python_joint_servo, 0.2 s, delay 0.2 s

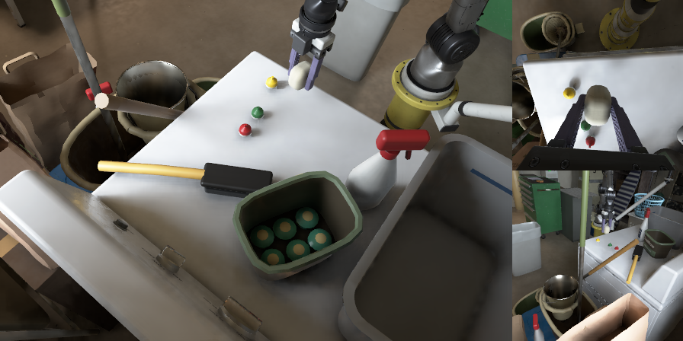R joints -11 9 9 106 -1 54 -25, 375 66 991, 4 -1 -100, -59 81 -3, 42. Camera 591 666 1637, -11 -49 -86, -99 13 5
arm.servo_j([-0.184, 0.160, 0.161, 1.841, -0.018, 0.941, -0.437])
arm.gripper.move(0.042)

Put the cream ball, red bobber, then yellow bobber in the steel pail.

arm.servo_j([-0.062, 0.252, 0.122, 1.689, -0.037, 0.986, -0.829])
arm.gripper.move(0.037)
